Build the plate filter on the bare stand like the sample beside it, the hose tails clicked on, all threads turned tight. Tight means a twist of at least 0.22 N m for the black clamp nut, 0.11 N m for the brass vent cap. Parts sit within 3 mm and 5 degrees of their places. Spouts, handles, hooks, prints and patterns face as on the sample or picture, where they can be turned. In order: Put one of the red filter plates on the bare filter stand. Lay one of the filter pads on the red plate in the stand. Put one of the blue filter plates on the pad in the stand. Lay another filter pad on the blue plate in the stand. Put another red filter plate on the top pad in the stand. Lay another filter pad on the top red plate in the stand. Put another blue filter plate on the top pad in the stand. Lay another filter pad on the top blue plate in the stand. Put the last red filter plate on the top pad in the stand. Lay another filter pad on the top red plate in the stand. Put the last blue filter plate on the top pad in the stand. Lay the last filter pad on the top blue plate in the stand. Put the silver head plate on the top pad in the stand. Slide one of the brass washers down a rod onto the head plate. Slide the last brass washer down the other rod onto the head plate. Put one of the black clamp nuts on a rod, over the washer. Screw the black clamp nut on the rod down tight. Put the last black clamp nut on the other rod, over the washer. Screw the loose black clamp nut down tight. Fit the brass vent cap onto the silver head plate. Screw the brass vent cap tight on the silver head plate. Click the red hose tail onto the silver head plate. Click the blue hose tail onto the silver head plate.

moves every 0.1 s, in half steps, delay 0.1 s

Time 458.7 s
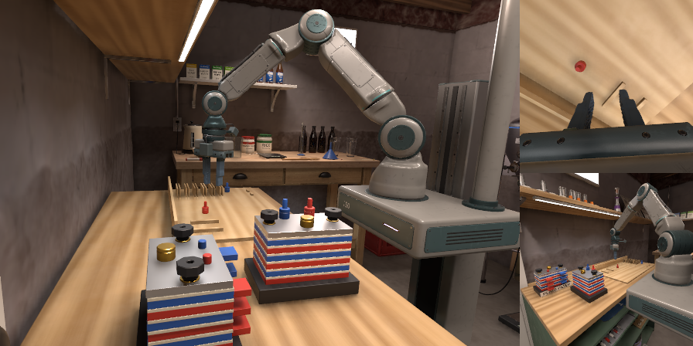C510 R467552490500600500584499446036e537441498

R482548547502518500500
R492538523
R497520505500502502500
hold
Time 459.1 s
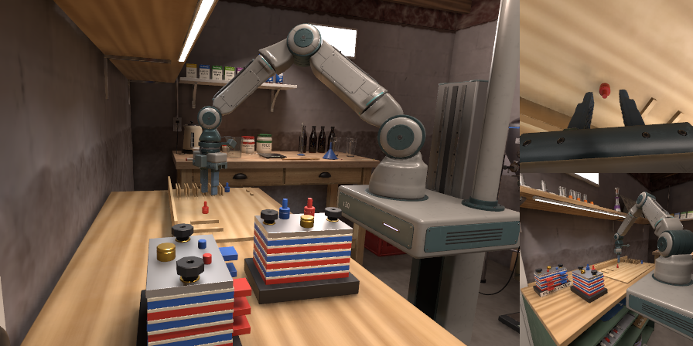C510 R463562501501600500576500435036e531448503

hold
hold
hold
R493506494500500500493
R486514488
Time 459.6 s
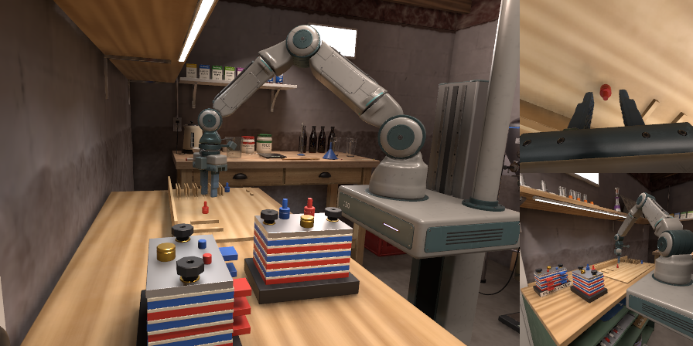C510 R463563501500600500575500434036e531449503

R486526488
R494534492
R499532498
R499524498
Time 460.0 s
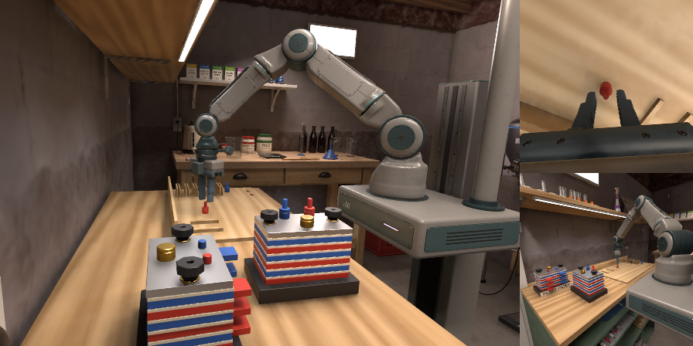C510 R461569499500600500575500434029e527453502

R500514500
hold
hold
hold
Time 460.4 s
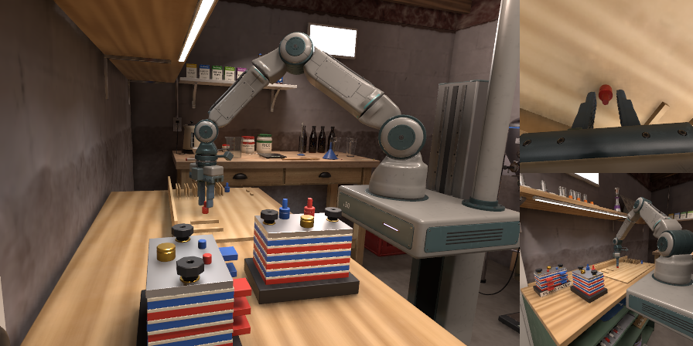C510 R461571499500600500575500434029e526454502

R500500500502500500471
hold
hold
hold
hold
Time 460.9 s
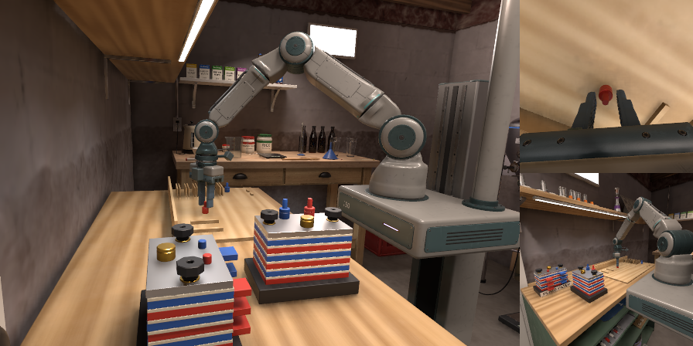C510 R461571499500600501575501434029e526454502

hold
R500498500
R500490498
R500482492500498500500
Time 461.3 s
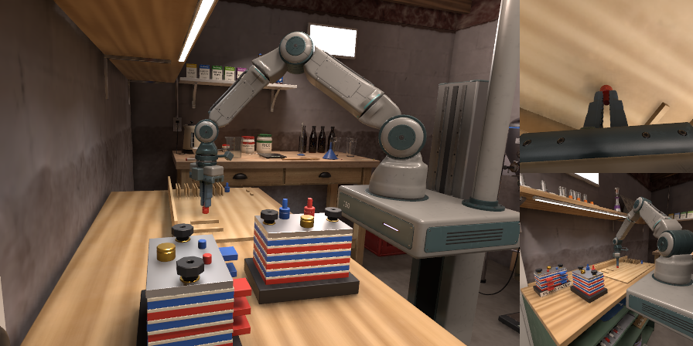C510 R461571499500600501575501434008e526454502

R501476471500494500500e508488494
R502476449498488500500
R508472419500482500500
R511468398500476498500
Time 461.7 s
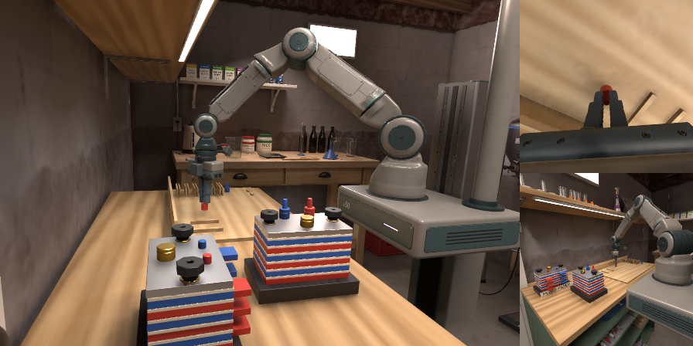C510 R461566492500600500579500439008e528451500

R515466382500472498500
R516466378500472500500e508476452
R518464379500472500500
R522464378498470500500
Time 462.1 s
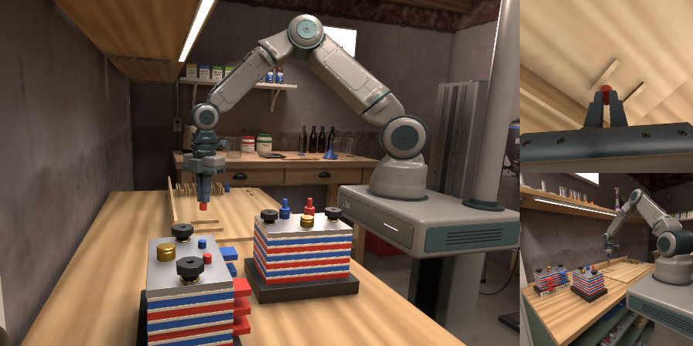C510 R464559468500600501589501455008e529446489

R522466378498470500500
R524466378500472500500e508488452
R524466378500472500500e503492453
R524468378500472500500e504494451
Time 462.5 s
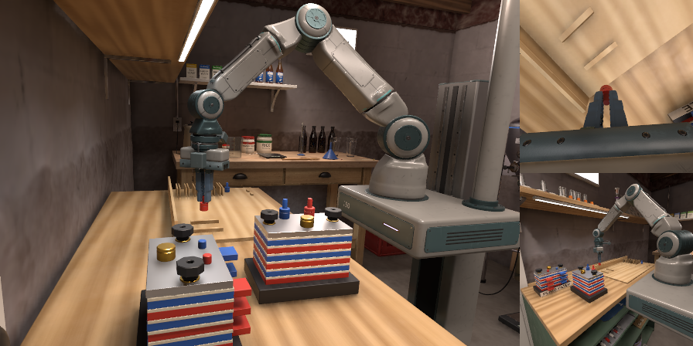C510 R469552443500600501597500474008e531442479

R526468379498474500500e501498449
R527470377498474500500e499502448
R526470379500474500500e497506446
R525472376500474500500e494512443
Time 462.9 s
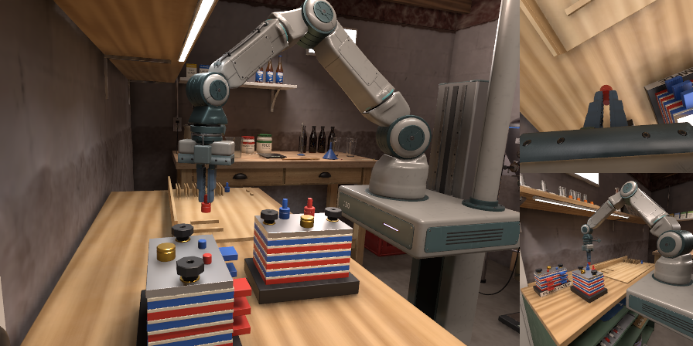C510 R475546418500600500600500494008e531441469

R523474376500476500500e492516440
R523476376500476500500e491522436
R522478378500478500500
R521480375500478500500
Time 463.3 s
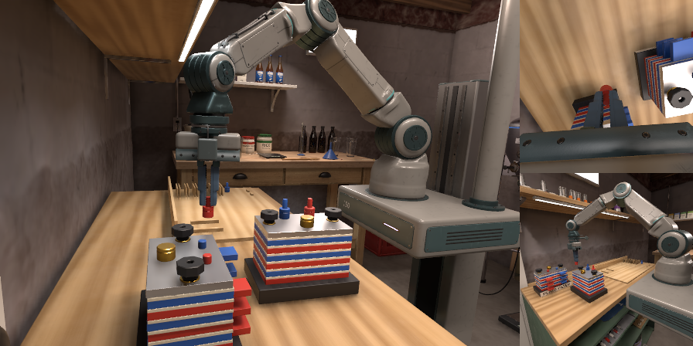C510 R479540393500600501599500511008e530444456

R519482375498480500500
R517488376498482500500e491548421
R514494388500486500500e492554424
R510500402500488500500
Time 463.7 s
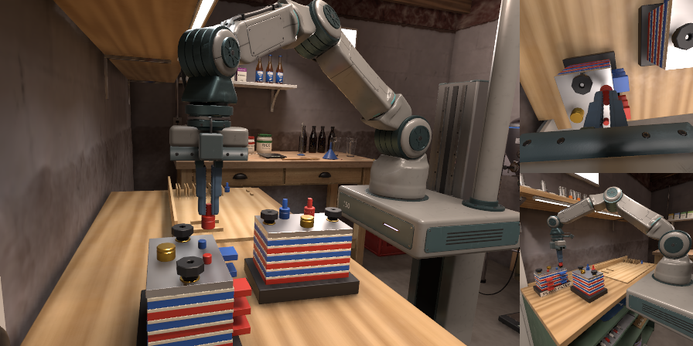C510 R483537368501600500597499525008e529452441

R505506431500492502500
R500508459
R498506483
hold
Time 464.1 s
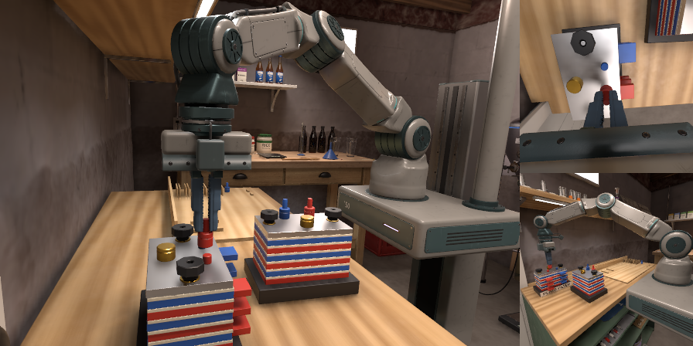C510 R484538355500600501596500529008e528461429

hold
hold
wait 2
R502500499
R503500495
